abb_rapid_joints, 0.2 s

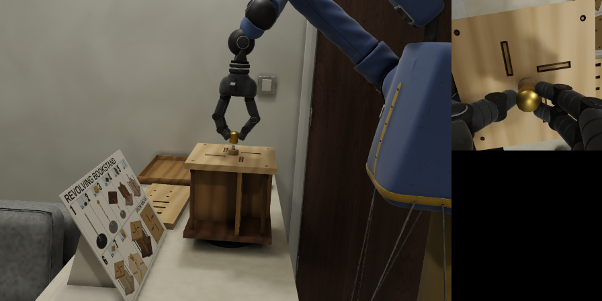R joints 131 3 -112 107 -59 32 -158, 619 179 335, 2 1 -100, 99 -13 2, 20, tips 0 -23 176, 15 20 178, -15 20 177. Torso joints 653. Base. Camera 460 1403 581, 14 -96 -24, -99 -16 4
MoveAbsJ [131.1,2.9,-111.7,106.5,-59.4,32.5,-157.5], vmax, fine, tool0;
g_MoveTo 20.4;
Set_thumb [0.0,-23.0,175.9];
Set_index [15.2,20.1,177.8];
Set_middle [-15.2,19.6,177.4];
Set_torso [653.0];
Set_base [0.0,0.0,0.0];

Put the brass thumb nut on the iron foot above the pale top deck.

MoveAbsJ [130.8,2.9,-111.7,106.8,-59.2,32.0,-157.3], vmax, fine, tool0;
g_MoveTo 5.5;
Set_thumb [0.0,-8.8,170.7];
Set_index [15.2,8.2,173.7];
Set_middle [-15.2,9.0,173.6];
Set_base [0.0,0.1,0.0];
